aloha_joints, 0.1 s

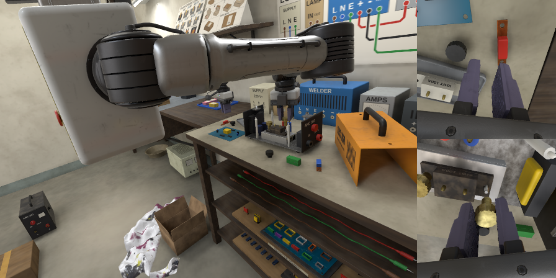R joints 86 19 -99 78 88 -79 -146, 591 -62 116, 0 0 -100, 43 -90 0, 22. L joints 71 45 -79 75 78 -84 18, 611 344 81, 0 0 -100, 20 98 0, 17. Torso joints 324. Base. Camera -65 -604 395, 46 81 -37, 83 -54 -16
[1.242, 0.780, -1.384, 1.305, 1.359, -1.464, 0.314, 0.19, 1.495, 0.324, -1.722, 1.360, 1.536, -1.380, -2.541, 0.24, 0.324, 0.000, 0.000, 0.000]

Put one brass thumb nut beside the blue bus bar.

[1.275, 0.744, -1.398, 1.370, 1.366, -1.498, -0.003, 0.32, 1.556, 0.407, -1.709, 1.477, 1.570, -1.422, -2.310, 0.00, 0.323, 0.000, 0.000, 0.000]
